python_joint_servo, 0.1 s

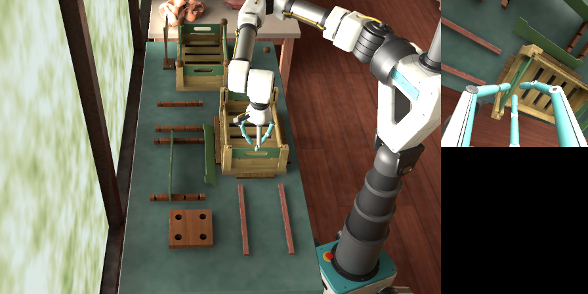R joints 103 59 -115 119 -91 83 -11, 370 -245 137, -8 -12 -99, -34 -93 14, 23, tips 0 -17 199, 16 9 198, -15 9 198. Torso joints 418. Base. Camera 949 829 1328, -27 -65 -71, -93 36 2
arm.servo_j([1.800, 1.027, -2.007, 2.083, -1.591, 1.448, -0.184])
arm.gripper.move(0.023)
arm.move_thumb(0.000, -0.017, 0.199)
arm.move_index(0.016, 0.009, 0.198)
arm.move_middle(-0.015, 0.009, 0.198)
torso.move(0.418)
base.move(0.000, 0.000, 0.000)

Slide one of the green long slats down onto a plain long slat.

arm.servo_j([1.825, 1.042, -1.984, 1.952, -1.522, 1.466, -0.112])
arm.gripper.move(0.021)
arm.move_index(0.016, 0.009, 0.199)
